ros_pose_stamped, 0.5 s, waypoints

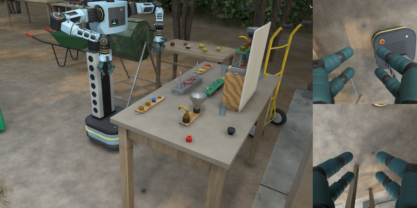R 306 -355 881, 0 0 -100, 43 90 0, 34, tips 18 -25 131, 19 25 131, -19 26 131, -19 -26 131. L 337 267 902, 0 -2 -100, -22 -98 2, 33, tips 19 25 131, 19 -25 131, -19 -25 131, -19 25 131. Base. Camera 1475 -1555 1481, -47 75 -46, 84 54 3
right_pose: {position: {x: 0.3055, y: -0.3554, z: 0.8806}, orientation: {x: 0.221, y: 0.975, z: 0.001, w: 0.001}}
right_gripper: {position: 0.0344}
right_thumb: {thumb_x: 0.0182, thumb_y: -0.0254, thumb_z: 0.1314}
right_index: {index_x: 0.0186, index_y: 0.0253, index_z: 0.1310}
right_middle: {middle_x: -0.0186, middle_y: 0.0255, middle_z: 0.1313}
right_ring: {ring_x: -0.0186, ring_y: -0.0256, ring_z: 0.1312}
left_pose: {position: {x: 0.3370, y: 0.2674, z: 0.9021}, orientation: {x: 0.994, y: -0.110, z: 0.002, w: 0.008}}
left_gripper: {position: 0.0335}
left_thumb: {thumb_x: 0.0187, thumb_y: 0.0247, thumb_z: 0.1311}
left_index: {index_x: 0.0186, index_y: -0.0250, index_z: 0.1310}
left_middle: {middle_x: -0.0186, middle_y: -0.0248, middle_z: 0.1310}
left_ring: {ring_x: -0.0186, ring_y: 0.0247, ring_z: 0.1311}
base: {forward: 0.0000, left: 0.0000, turn_left: 0.000}

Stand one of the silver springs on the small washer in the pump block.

right_pose: {position: {x: 0.3058, y: -0.3549, z: 0.8809}, orientation: {x: 0.221, y: 0.975, z: 0.001, w: 0.002}}
right_gripper: {position: 0.0342}
right_thumb: {thumb_x: 0.0182, thumb_y: -0.0256, thumb_z: 0.1305}
right_index: {index_x: 0.0186, index_y: 0.0259, index_z: 0.1309}
right_middle: {middle_x: -0.0186, middle_y: 0.0252, middle_z: 0.1312}
right_ring: {ring_x: -0.0186, ring_y: -0.0257, ring_z: 0.1312}
left_pose: {position: {x: 0.3185, y: 0.3871, z: 0.8788}, orientation: {x: 0.999, y: 0.039, z: 0.000, w: 0.000}}
left_thumb: {thumb_x: 0.0187, thumb_y: 0.0248, thumb_z: 0.1311}
left_index: {index_x: 0.0186, index_y: -0.0250, index_z: 0.1309}
left_middle: {middle_x: -0.0186, middle_y: -0.0241, middle_z: 0.1310}
left_ring: {ring_x: -0.0186, ring_y: 0.0251, ring_z: 0.1311}
base: {forward: 0.0002, left: -0.0005, turn_left: 0.001}
